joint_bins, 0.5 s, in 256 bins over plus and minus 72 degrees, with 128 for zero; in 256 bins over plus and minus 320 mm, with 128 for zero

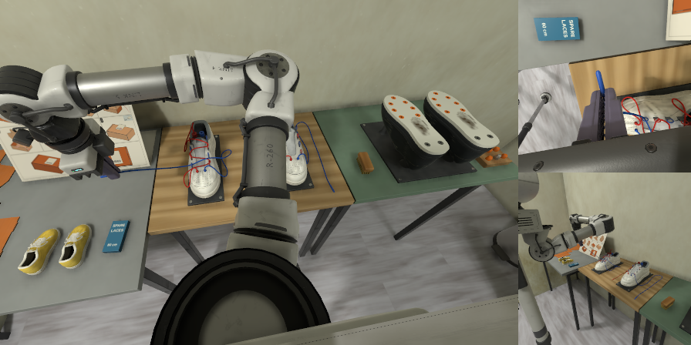R joints 20 103 -80 115 -81 94 1, 597 275 211, 13 -1 -99, 99 10 13, 4. Torso joints 618. Base. Head -9 54. Camera 243 -12 620, 59 -10 -80, -16 -99 0

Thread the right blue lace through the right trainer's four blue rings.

107 152 141 103 141 142 146 1 127 128 128 128 128 128
